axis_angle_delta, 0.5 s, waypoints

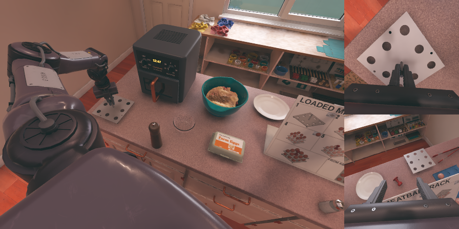R 838 -206 327, 71 2 -70, 2 -100 0, 70. L 306 706 54, 0 0 -100, 90 -44 0, 7. Base. Head 43 52. Camera 112 55 693, 45 42 -79, 68 -73 0

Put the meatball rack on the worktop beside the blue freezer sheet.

right position: 0.0 0.0 0.0
left position: 0.1 0.0 3.4; rotation: 0.11 -0.98 0.14 0.1; gripper: 0.0
base: 0.0 0.0 0.0
head: -0.1 0.0
